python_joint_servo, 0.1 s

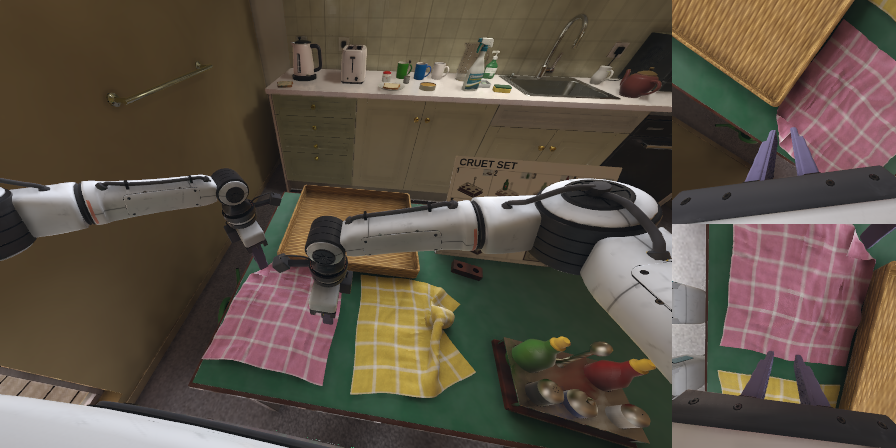R joints 86 0 -108 90 85 -72 1, 372 64 67, 0 0 -100, 100 0 0, 38. L joints 80 50 -99 91 83 -73 -2, 484 287 61, 0 0 -100, -71 -71 0, 25. Torso joints 384. Base. Head 9 46. Camera 150 13 594, 69 11 -72, 16 -99 0
right.servo_j([1.494, 0.002, -1.883, 1.573, 1.488, -1.256, 0.025])
right.gripper.move(0.038)
left.servo_j([1.393, 0.879, -1.728, 1.595, 1.447, -1.276, -0.041])
left.gripper.move(0.025)
torso.move(0.384)
base.move(0.000, 0.000, 0.000)
head.move(0.161, 0.798)

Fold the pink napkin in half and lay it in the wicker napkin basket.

left.servo_j([1.396, 0.879, -1.725, 1.595, 1.451, -1.283, -0.042])
head.move(0.162, 0.798)
